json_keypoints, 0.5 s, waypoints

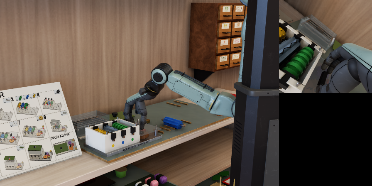R 353 357 76, 0 0 -100, 84 55 0, 42, tips 20 26 149, 31 87 150, 8 87 150, -13 48 79. Base. Camera -1117 628 579, 95 -18 -24, -19 -98 1
{"arm": {"points": [353.7, 357.7, 195.6, 327.4, 340.4, 75.6, 379.6, 374.5, 75.5], "thumb": [19.6, 25.8, 148.7], "index": [30.5, 87.2, 150.0], "middle": [7.9, 87.4, 149.9], "ring": [-13.4, 48.0, 79.3]}, "base": [0.0, 0.0, 0.000]}

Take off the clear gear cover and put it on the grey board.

{"arm": {"points": [353.7, 357.6, 195.5, 336.8, 346.5, 75.6, 370.1, 368.2, 75.5], "thumb": [20.6, 39.3, 146.4], "index": [30.2, 78.8, 149.2], "middle": [7.9, 78.5, 148.2], "ring": [-13.4, 48.5, 75.8]}}
